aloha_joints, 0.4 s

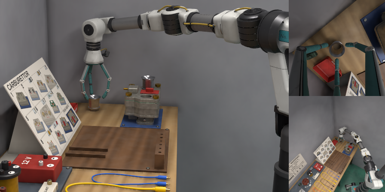R joints 75 86 -90 31 -79 79 43, 306 -871 60, -2 -3 -100, 15 99 -3, 69, tips 0 -41 199, 35 20 200, -36 21 199. Torso joints 397. Base. Camera 1109 966 644, -48 -83 -28, -87 49 2
[1.304, 1.498, -1.573, 0.547, -1.373, 1.384, 0.756, 0.40, 0.000, -0.041, 0.199, 0.035, 0.020, 0.200, -0.036, 0.021, 0.199, 0.397, 0.000, 0.000, 0.000]

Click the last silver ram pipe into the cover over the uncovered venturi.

[1.214, 1.473, -1.592, 0.519, -1.278, 1.324, 0.737, 0.34, 0.000, -0.036, 0.199, 0.030, 0.018, 0.200, -0.032, 0.018, 0.199, 0.397, 0.000, 0.000, 0.000]
